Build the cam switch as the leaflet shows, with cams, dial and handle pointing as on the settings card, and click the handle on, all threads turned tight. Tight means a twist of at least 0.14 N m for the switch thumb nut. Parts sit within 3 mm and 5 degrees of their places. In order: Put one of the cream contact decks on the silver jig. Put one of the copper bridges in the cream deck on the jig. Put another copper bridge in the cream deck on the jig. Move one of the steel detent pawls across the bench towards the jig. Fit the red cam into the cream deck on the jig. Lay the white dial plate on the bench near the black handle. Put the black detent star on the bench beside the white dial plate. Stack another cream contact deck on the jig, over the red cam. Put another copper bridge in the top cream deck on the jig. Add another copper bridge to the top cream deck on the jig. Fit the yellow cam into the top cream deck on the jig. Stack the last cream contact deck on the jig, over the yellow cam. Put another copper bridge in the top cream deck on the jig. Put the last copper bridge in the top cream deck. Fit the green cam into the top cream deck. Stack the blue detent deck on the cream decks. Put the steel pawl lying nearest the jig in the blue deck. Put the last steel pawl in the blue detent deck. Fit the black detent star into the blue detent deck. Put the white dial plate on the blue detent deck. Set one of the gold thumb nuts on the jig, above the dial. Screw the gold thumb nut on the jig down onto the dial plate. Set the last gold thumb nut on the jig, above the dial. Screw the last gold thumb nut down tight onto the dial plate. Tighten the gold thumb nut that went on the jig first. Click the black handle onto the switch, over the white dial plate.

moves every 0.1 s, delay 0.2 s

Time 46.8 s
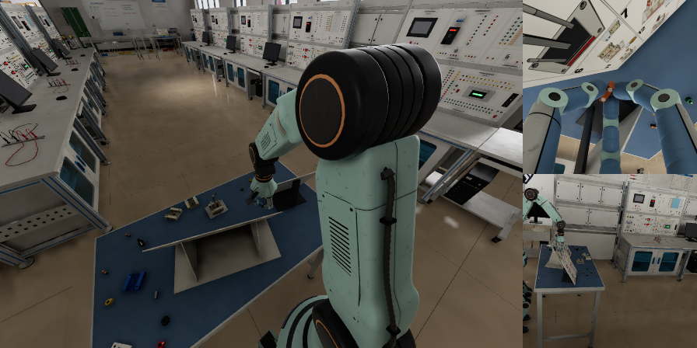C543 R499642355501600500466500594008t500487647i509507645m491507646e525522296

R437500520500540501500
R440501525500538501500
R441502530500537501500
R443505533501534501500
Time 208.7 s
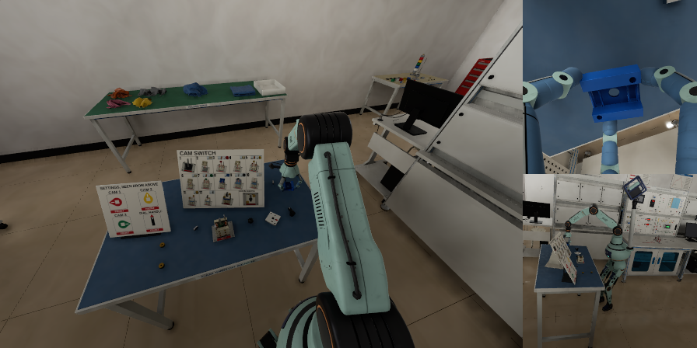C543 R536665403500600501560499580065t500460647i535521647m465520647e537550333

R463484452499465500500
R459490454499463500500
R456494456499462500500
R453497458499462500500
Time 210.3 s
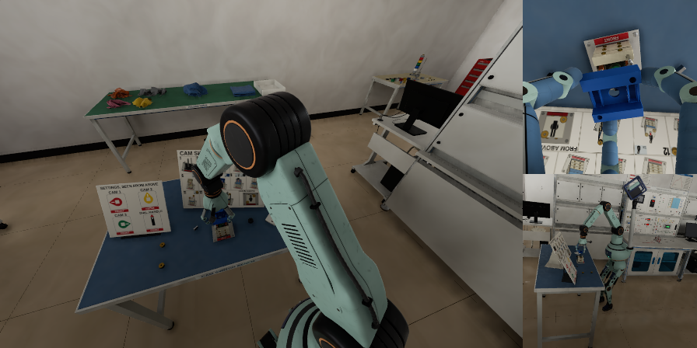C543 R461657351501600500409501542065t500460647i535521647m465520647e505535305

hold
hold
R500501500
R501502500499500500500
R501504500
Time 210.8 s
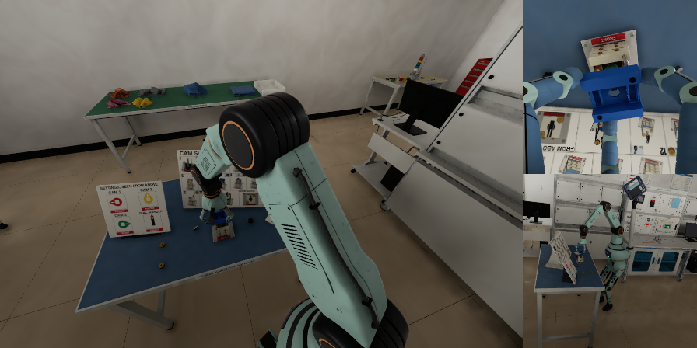C543 R461658351500600500409500542065t500460647i535521647m465520647e504535305

R500505500
R500505500
R500505500
R500505500
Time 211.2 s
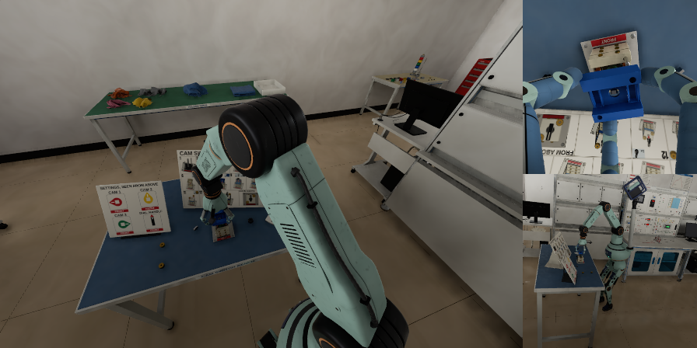C543 R461660351500600499409500542065t500460647i535521647m465520647e504536306

R500505500
R500504500
R500504500
R500503500i493494499m507495499
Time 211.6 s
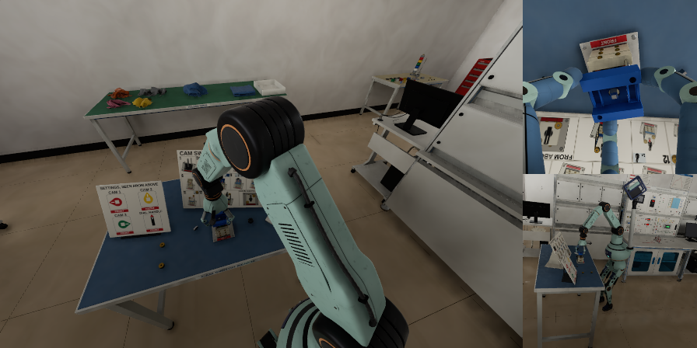C543 R461662351500600499409500542065t500460647i535521647m465520647e503537307

hold
hold
R500506500
R500513500
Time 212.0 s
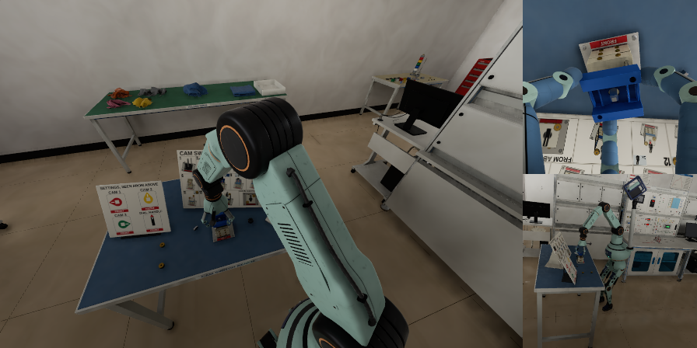C543 R461663351500600499409500542065t500460647i536520647m465520647e503538307

R500516500
R500514500
R500510500
R500505500t500505499i494496499m505497499
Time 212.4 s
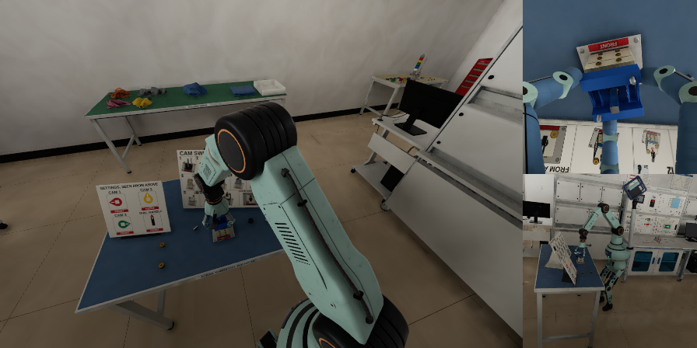C543 R461669351500600499409501542065t500460647i536520647m465520647e501541309

Rt500502500i498499500m502499500
Rt500499500i501501500m499501500
Rt500497500i503501500m497502500
Rt500495500i505502500m496502500
Rt500492500i507503500m493503500
Rt500494500i504503500m495503500
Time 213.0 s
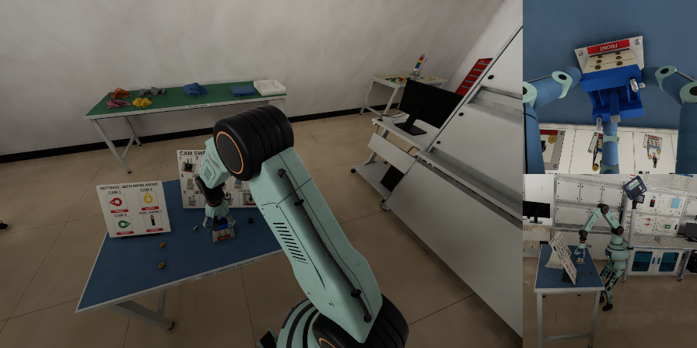C543 R461670351500600499409500542071t500457647i538522647m462522647e500542310

Rt500497500m497502500
hold
hold
R500487500
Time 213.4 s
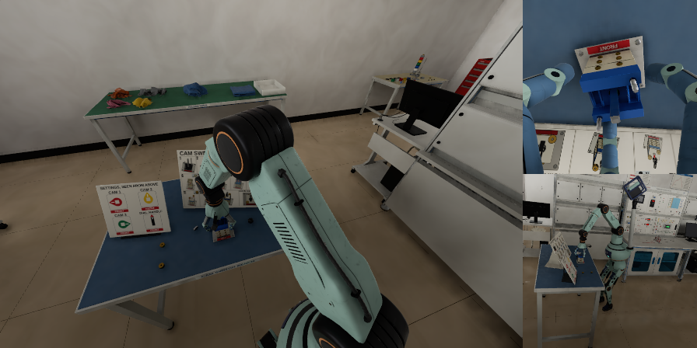C543 R461670351500600499409500542081t500451647i542524647m458524647e500542310

R500473500
R500463500
R497461500t500506500i495497500m505497500
R478469502500501500500t500512500i490494500m510494500
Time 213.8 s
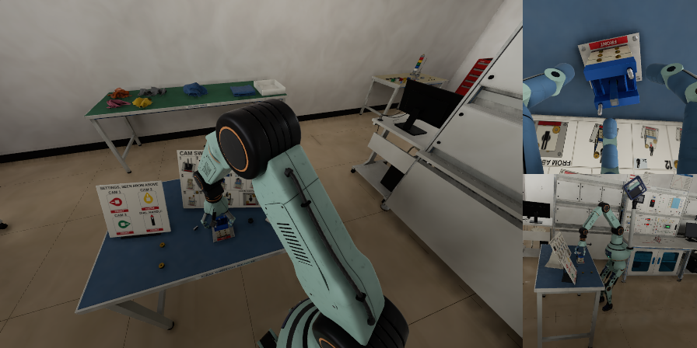C543 R461658351500600500409500542081t500451647i542525647m458524647e504536306

R458480506500503499500t500512500i490494500m510494500
R446493508500504499500t500513500i489493500m511494500
R443505508500504500500t500513499i489493499m511494499
R451523506500505501500t500513499i488493499m511494499
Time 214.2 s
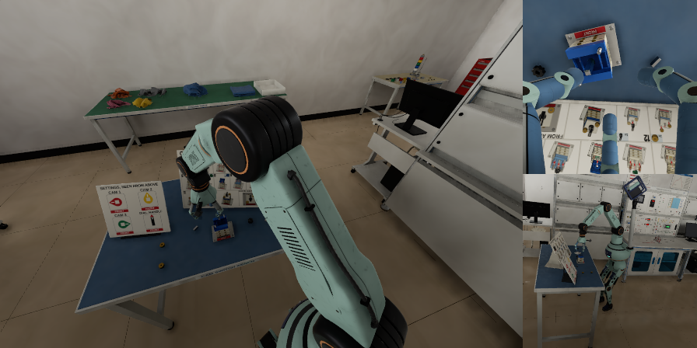C543 R443651354501600500411501546054t500466647i531518647m469518647e499539305

R460538505500505501500t500508500i489494500m511494500
R475548504501504501500t500503499i495497498m504497498
R486552503501503501500t500503500i497498500m503498500
R494544501501502501500i497498499m502498499
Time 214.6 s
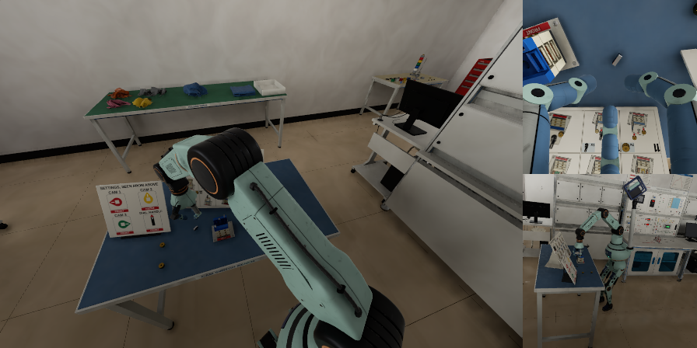C543 R428668356501600500415501552031t500476646i520511646m480512646e486556310

R499532500t500503499i496498499m504498499
R501516500t500500501i499500500m500500501
R501506500t500502499i497499499m503499499
Rt500500501i501501501m500500501
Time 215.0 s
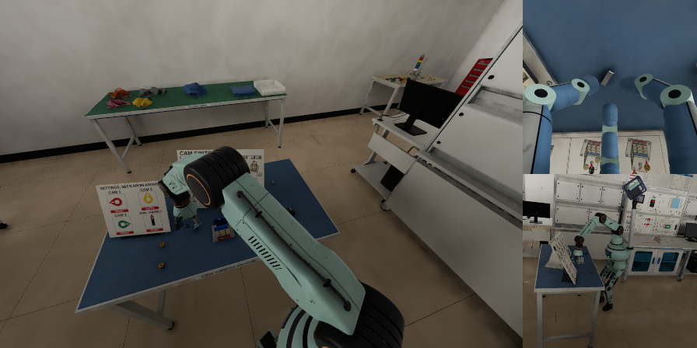C543 R427679356500600500415500553026t500478646i517510646m481511646e482564312

Rt500502499i497498499m503498499
R500501500500501500500t500499501i502500501m499501501
R500506501500502500500t500502499i497498499m503498499
R500512501500502500500t500500501i502501501m499501501
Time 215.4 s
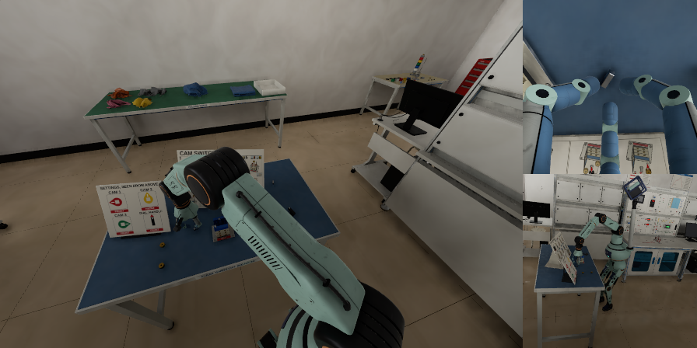C543 R427680356500600500416500554024t500479646i517509646m482510646e481564313

R500514501m499500501
R500514501
R500511500
R500506500
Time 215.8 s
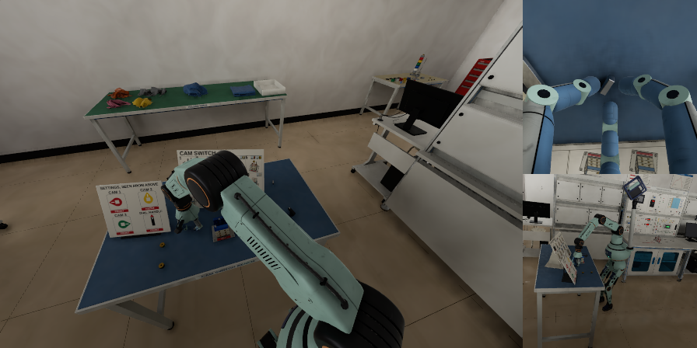C543 R427686356501600500416500555025t500479647i518510646m482510647e480568314

R500503500
hold
Rt500506500i496498500m505498500
hold
Rt500506500m505497500
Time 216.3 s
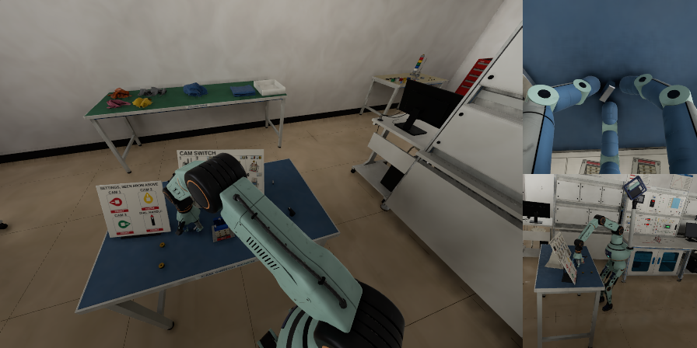C543 R427687356500600500416500555024t500480647i518510646m482510647e480569314

Rt500506500i496498500m505497500
Rt500505500i496498500m505497500
Rt500506500i496498500m505497500
Rt500503499i498498499m503498499
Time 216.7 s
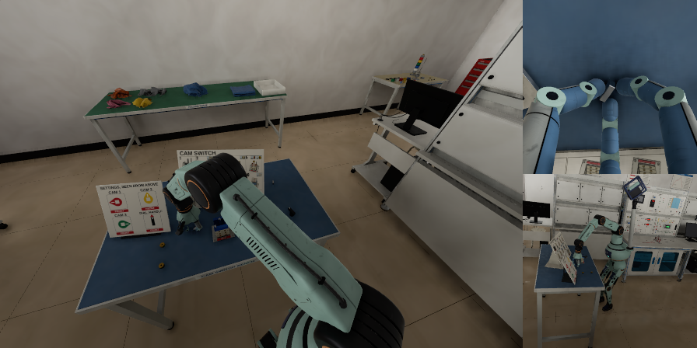C543 R427686356500600500416500555013t500487647i513508647m488507647e480569314

Rt500504497i496497497m504497497
hold
Ri497497498
Rm500498499
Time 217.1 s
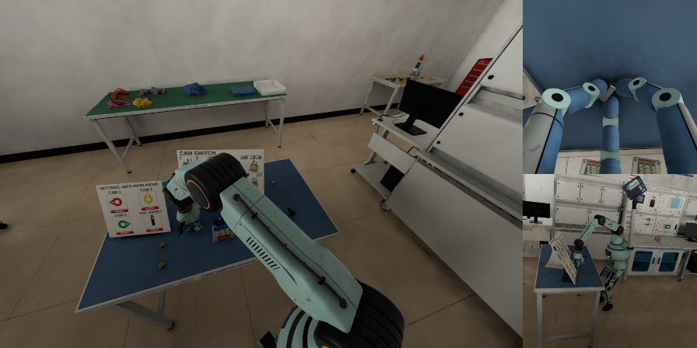C543 R427686356500600500416500555010t500488647i512508646m490507647e480569314

hold
hold
R500487500
R500471500500497500500i498496498
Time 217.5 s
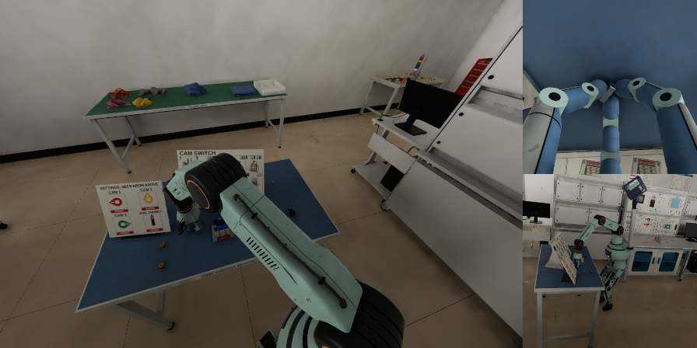C543 R427687356500600500416500555010t500488647i512508646m490507646e480569314

R503456500500488500500
R509449499500479500500
R519448498500473500500
R530453497500470499500
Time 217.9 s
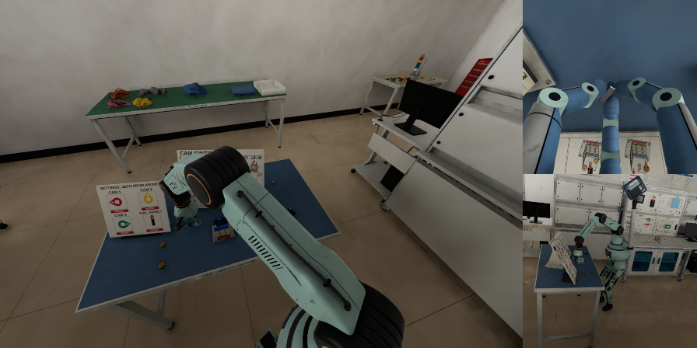C543 R428672356500600500410500544009t500488647i512507646m491507646e485558311

R543467497499468499500
R552483496499467499500i499497499m499497500
R556494496500470499500
R553501496500474499500
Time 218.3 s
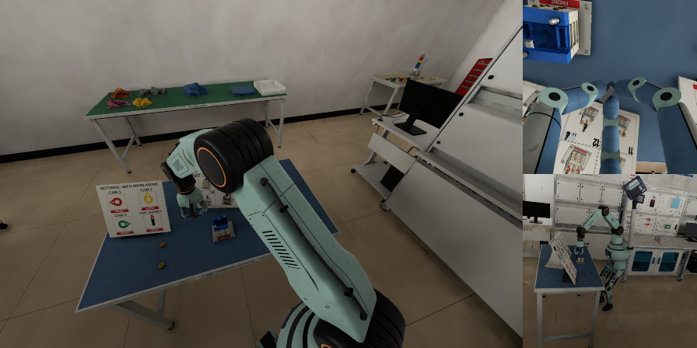C543 R446655355499600500400499493010t500488647i512507646m490507646e498541306

R540508497500481499500
R524512498500489499500
R510508499
R503503500
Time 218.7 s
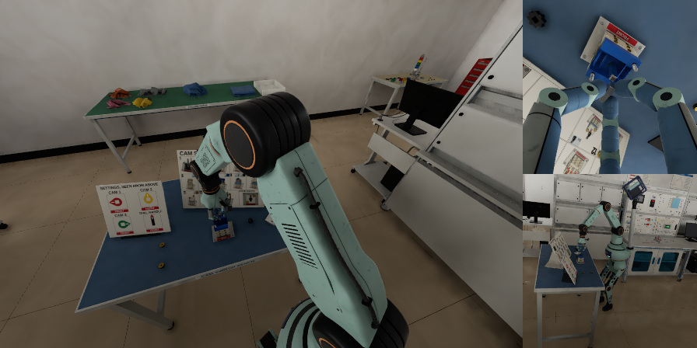C543 R463657353499600501406500465010t500487647i512507646m490506646e506535305

hold
hold
R500501500
R499504500499501500500
R499510500
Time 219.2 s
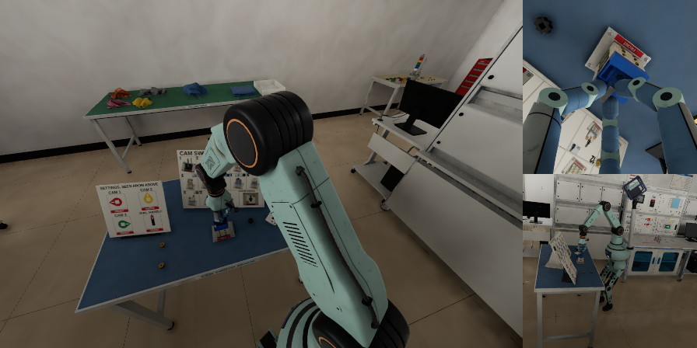C543 R464658353500600500407500464010t500487647i512507646m490506646e506535306

R500514501
R500516500
R500515500
R500511500
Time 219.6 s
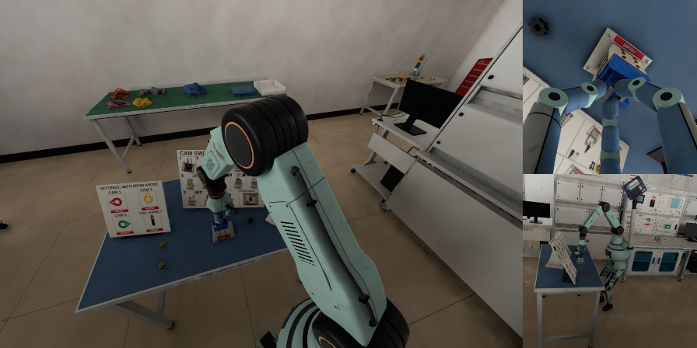C543 R464664353500600499406500465010t500487647i512507646m490506646e504538308

R500506500t500504499m500498500
Rt500501500i500499500m500499500
Rt500499500i501501500m499501500
Rt500497499i503502500m497502500
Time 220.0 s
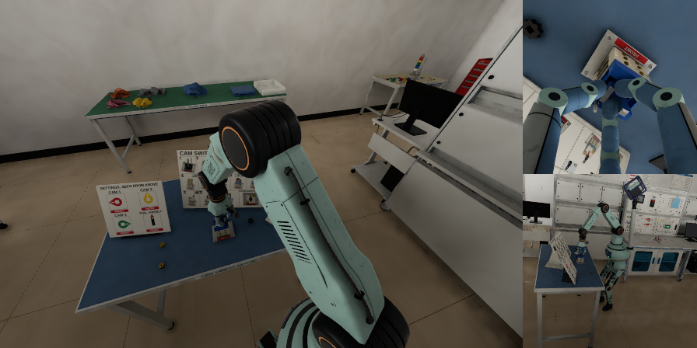C543 R464667353500600500406500465010t500487647i512507645m490506646e503540309

R500500500t500497499i504502500
hold
Rm498501500
R500499500i503501501m498501500
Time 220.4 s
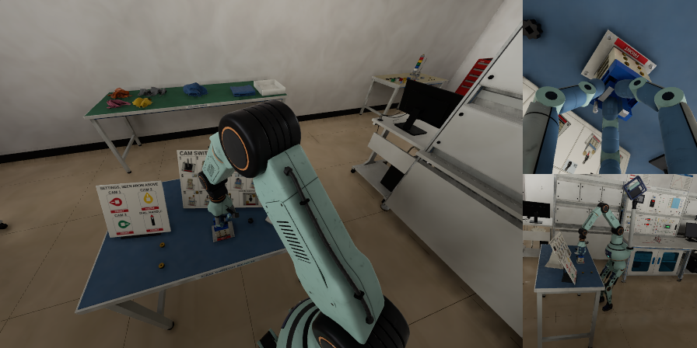C543 R464667353500600500406500465014t500484646i513508645m488507646e503540309

R500497500t500498500i504502501m496502500
R500494500i504502501m497501500
R500492500t500498500i501500501
R500494500
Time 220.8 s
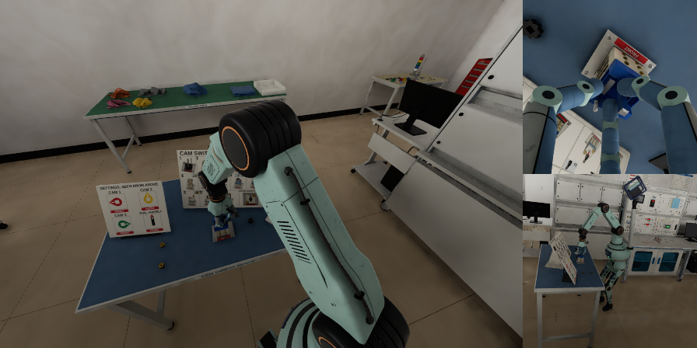C543 R464666353500600500406500465019t500483646i516510646m486509646e503539309

hold
Rm499501501
hold
R500498500t500498500i502501500m497501500
R501486500500501500500m498501500
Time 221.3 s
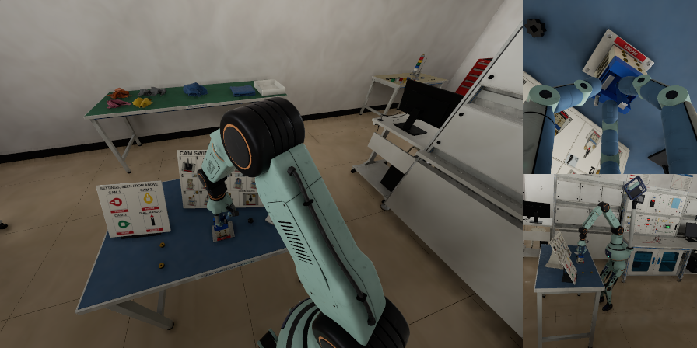C543 R464664353500600500406500465022t500481646i517509646m484509646e504538308

R505473502501504500500
R522468508500517500500
R538469515500532500500
R548472519500539500500
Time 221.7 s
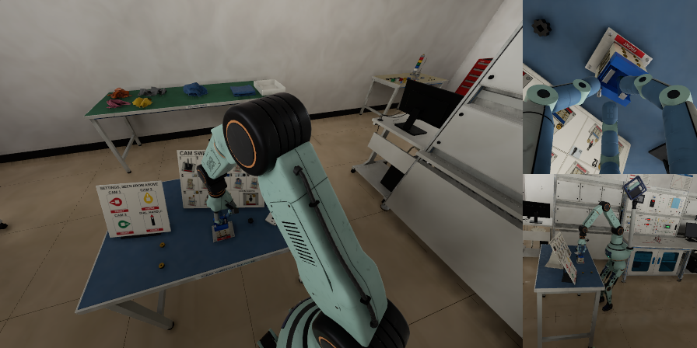C543 R468654355500600500403500476026t500479646i518510646m482510646e509533305

R550475520500541500500
R550478520499541500500
R551481520499541499500
R552485521500541499500
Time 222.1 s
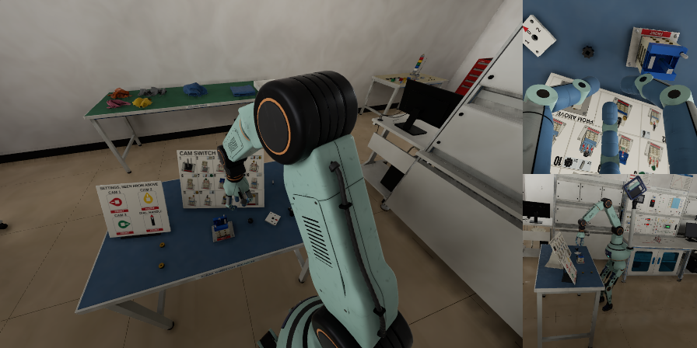C543 R486644362499600500404499529026t500479646i518510646m482510646e521526302

R552489522500541499500
R552495523500541499500
R552500526500541499500
R548506530500540499500
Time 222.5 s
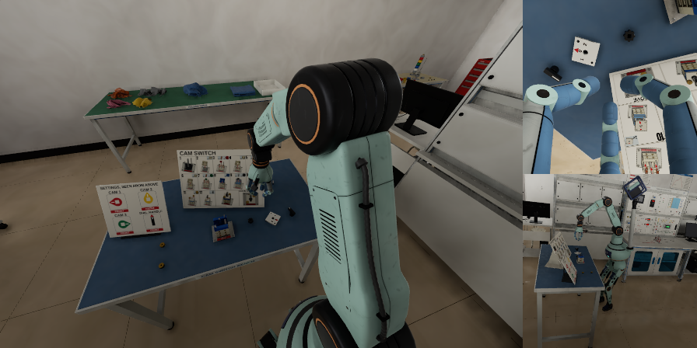C543 R512638373500600500447500585026t500479646i518510646m482510646e530525304

R545511535500540499500
R539516540501541499500
R532520544501541499500
R522523546501542500500
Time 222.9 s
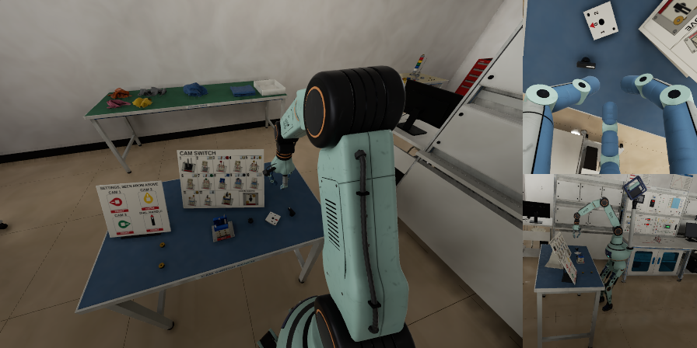C543 R530641385500600499497501600026t500479646i519510646m482510646e536531315

R512526546501542500500
R500529545501543499500
R490531544501543499500
R481532542502542500500
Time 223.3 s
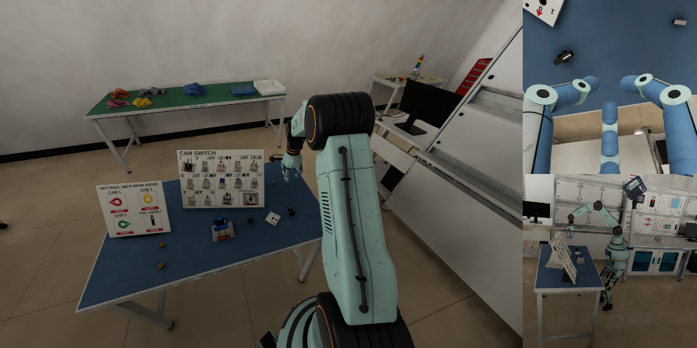C543 R538653407500600499565501576026t500479646i519510646m482510646e539548332

R475535541502542500500
R472536537501540500500
R471536533501537500500
R477533524502526500500
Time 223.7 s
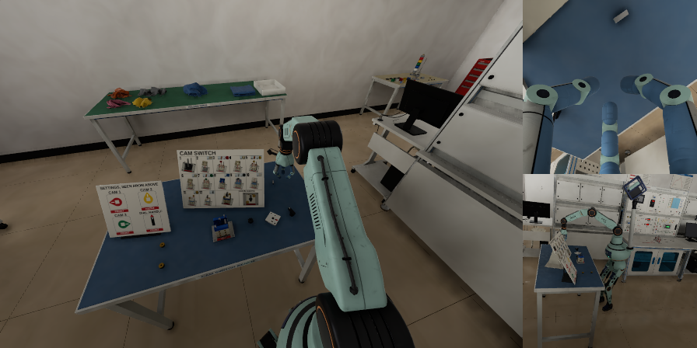C543 R531666423500600499595500530026t500479646i519510646m482510646e535572345

R485527514502515500500
R492515506
R496505501501501501500
hold
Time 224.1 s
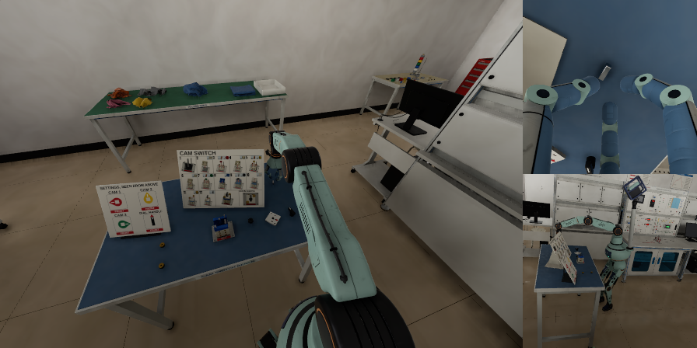C543 R523678432501600500600499496026t500479646i519510646m482510646e532589349

R500500500500500500500
hold
hold
R500506499
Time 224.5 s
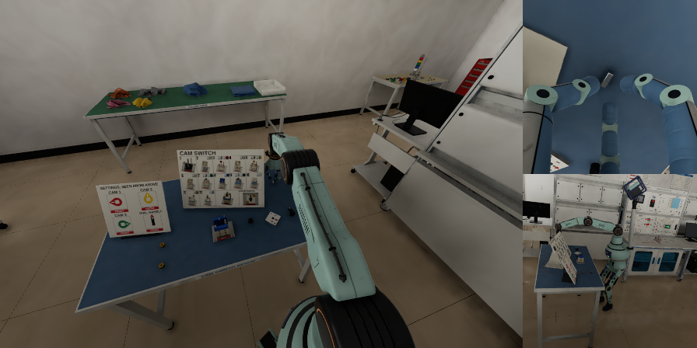C543 R523679432500600500600500496026t500479646i519510646m482510646e532589350

R501513497500499500500
R501516498
R500514500
R499511500
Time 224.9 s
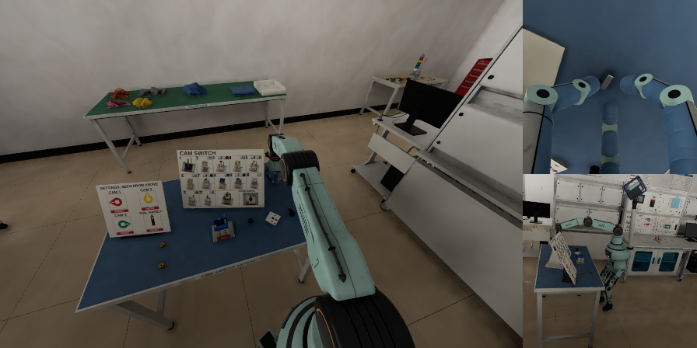C543 R523683431500600500600500497026t500479646i519510646m482510646e532590350

R500507500
hold
hold
Rt500505500i496498500m504498500
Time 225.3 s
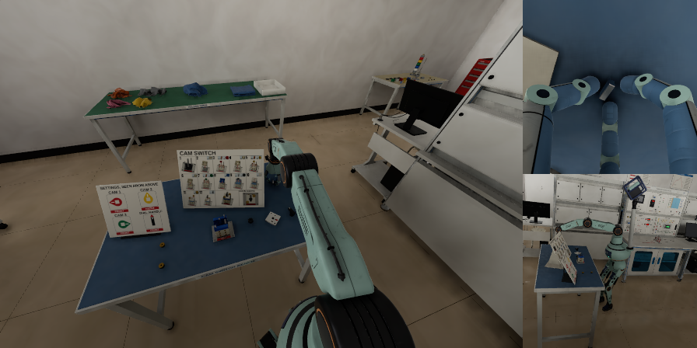C543 R523687431500600500600500497026t500479646i519510646m482510646e532593350

hold
Ri496498500m504498500
Rt500505500i496498500m504498500
Rt500505500i496498500m504498500
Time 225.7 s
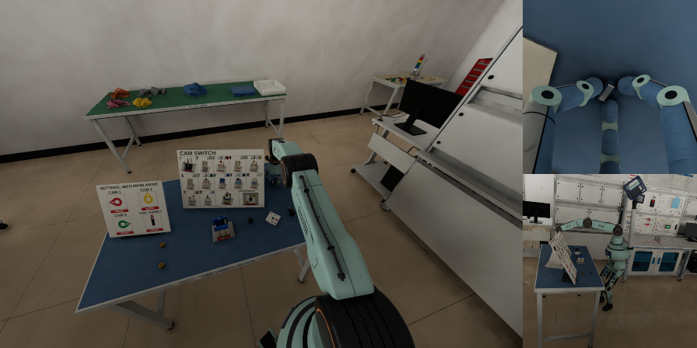C543 R523686431500600500600500497017t500484646i515509646m486508646e532593350

Ri496498500m504497500
Rt500501500i496497500m504497500
Rt500503498i497498498m503498498
Rt500504498i496497497m503498497
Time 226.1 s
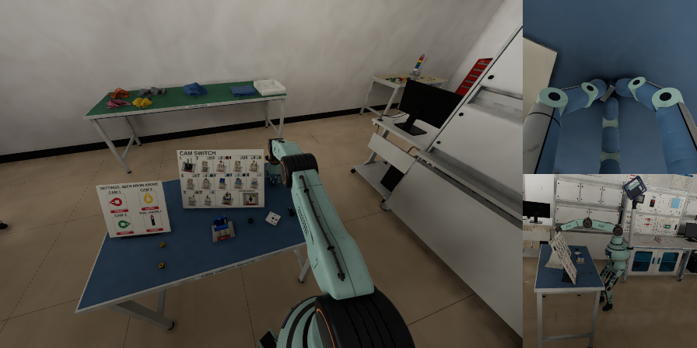C543 R523686431500600500600500497011t500487647i512508647m489507647e532593350

Rt500506498m503497498
Ri498497499
hold
Ri497497499m503497498
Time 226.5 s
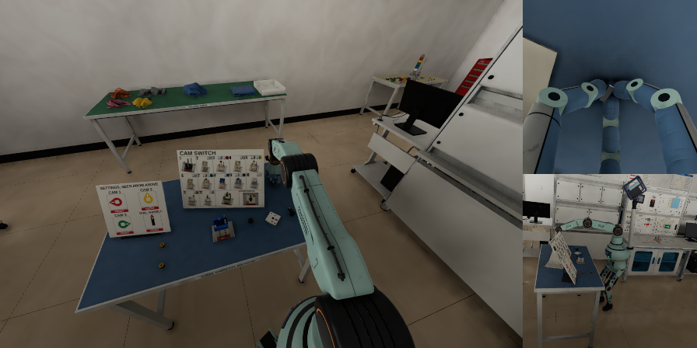C543 R523686431500600500600500497008t500488647i510507645m490507646e532593350

R500498500
R500485500
R500470498
R503456490500499500500
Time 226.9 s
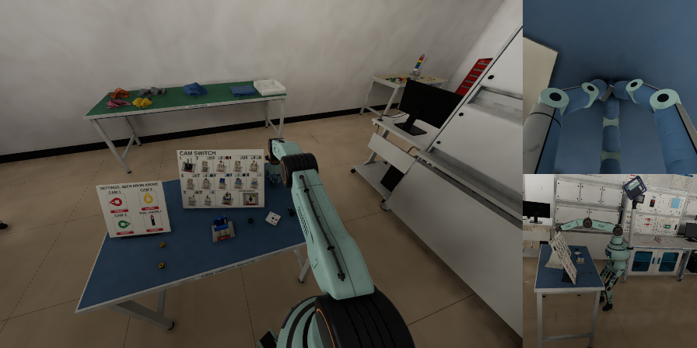C543 R523684431500600500600500497008t500488647i509507646m491507646e532591350

R507449479500498500500
R510451466500497500500
R512460455499496500500
R512468447499496500500
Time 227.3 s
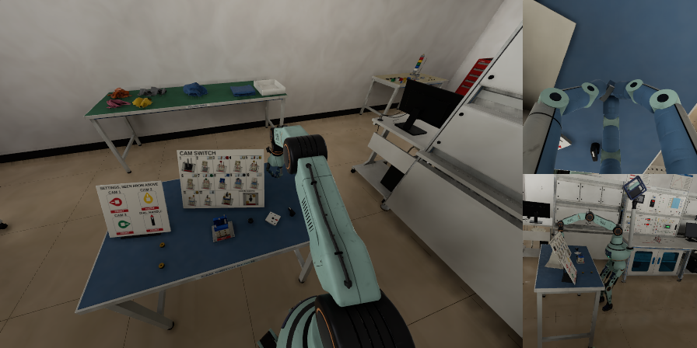C543 R526662420500600501600500500007t500488647i509507646m491507646e533566343

R511475443499497500500
R508482440499497500500
R504486439499496500500
R498490438499495499500
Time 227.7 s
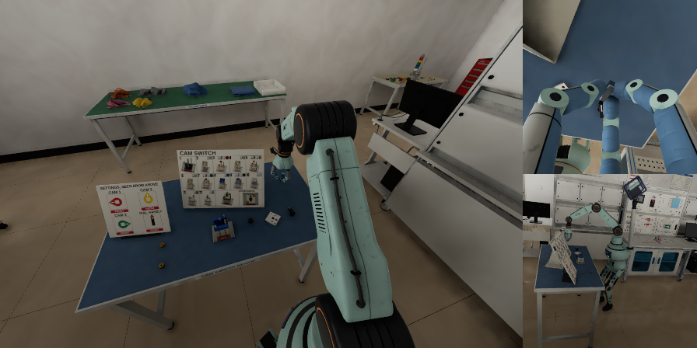C543 R530653399500600501600500505007t500488647i509507646m491507646e535541326

R491494438498495499500
R482498441498496500500
R473500445499496500500
R462501450499496500500
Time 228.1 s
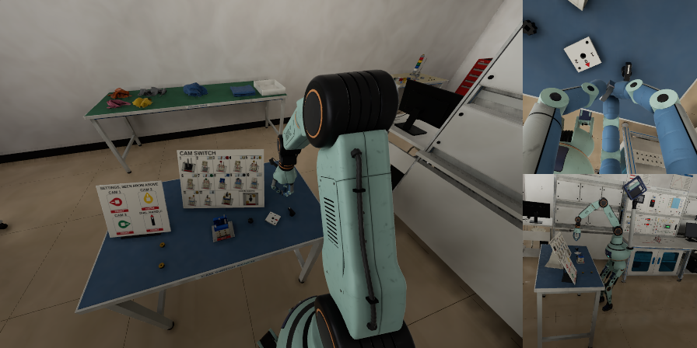C543 R526649372500600501599500511007t500488647i509507646m491507646e533527308

R454500458499496500500
R447500469499496500500
R443500477499496501500
R440501484499496501500
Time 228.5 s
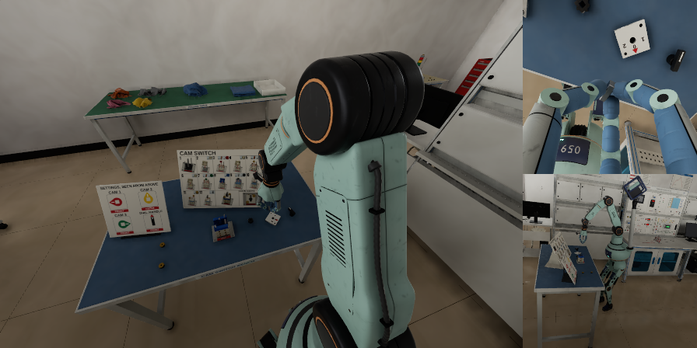C543 R504649353501600501598499518007t500488647i509507646m491507646e527522298

R438501490499496501500
R436501496499496501500
R436502500499496501500
R438506503499497501500
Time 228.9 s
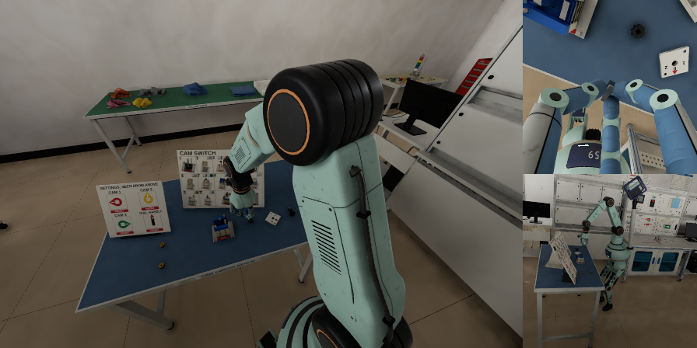C543 R480650349501600501597499523007t500488647i509507646m491507646e517526298

R443512505500498501500
R460518505500498501500
R478520503
R490514502
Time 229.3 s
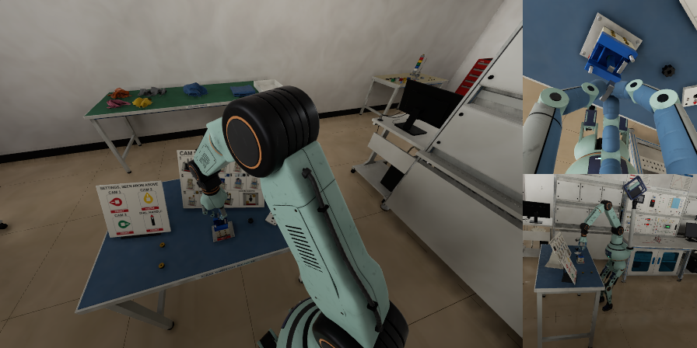C543 R458654350501600500596499527007t500488647i509507646m491507646e504535303

hold
hold
hold
R500502500500498500500
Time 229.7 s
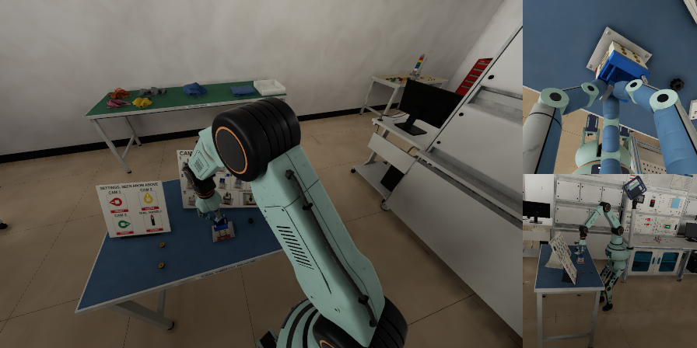C543 R455658351500600500596500527007t500488647i509507646m491507646e502537305

R501505500500497500500i499496499m501496500
R501510501
R500514501
R500517500
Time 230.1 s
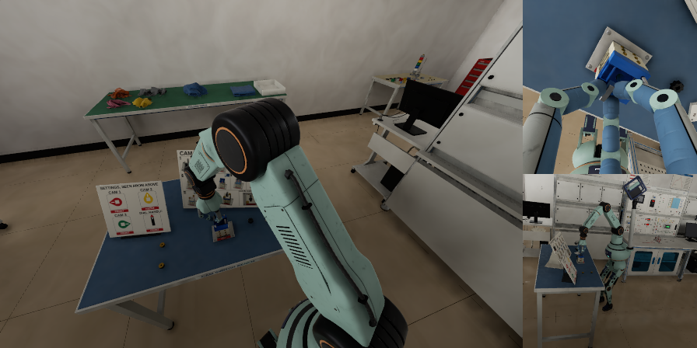C543 R455660351500600500595500530008t500487647i509507646m491507646e501538306

R500516500
R500511500
R500505500t500504498i499498499m501498499
Rt500501500i500499500m500499500
